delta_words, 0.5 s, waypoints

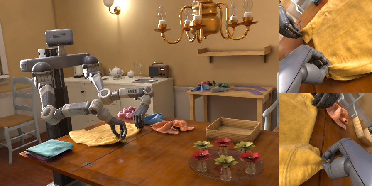R -153 558 1536, 11 99 -10, 81 -4 58, 0, tips 15 49 120, 22 58 126, 4 56 125, -12 51 122, -28 53 109. L -38 574 1780, 5 100 -5, 67 0 75, 0, tips 15 -55 117, 24 -60 126, 2 -58 125, -12 -51 122, -27 -53 109. Base. Camera 1362, -1 19 98, 100 7 0

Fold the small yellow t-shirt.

R left 22 up 39 away 19 tipnear 3 tipright 4t506530480i497474488m501487494r500499500l501499500 L left 8 up 18 away 8 tipnear 4 tipright 4t506476483i495529487m502514493r500501500l500501500 B500500500
